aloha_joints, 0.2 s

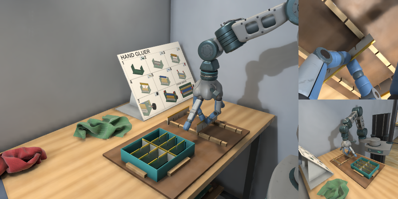R joints 80 -79 14 112 0 54 9, 437 -172 63, 0 0 -100, 98 -19 0, 0, tips 0 -7 156, 124 0 138, 0 8 157, -124 0 138. Torso joints 506. Camera 156 649 497, 50 -77 -38, -84 -54 -2
[1.404, -1.380, 0.241, 1.958, -0.003, 0.944, 0.165, 0.00, 0.000, -0.007, 0.156, 0.124, 0.000, 0.138, 0.000, 0.008, 0.157, -0.124, 0.000, 0.138, 0.506]

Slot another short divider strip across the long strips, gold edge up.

[1.380, -1.364, 0.176, 1.915, -0.004, 1.053, 0.130, 0.00, 0.000, 0.004, 0.149, 0.124, 0.000, 0.138, 0.000, -0.006, 0.148, -0.124, 0.000, 0.138, 0.506]
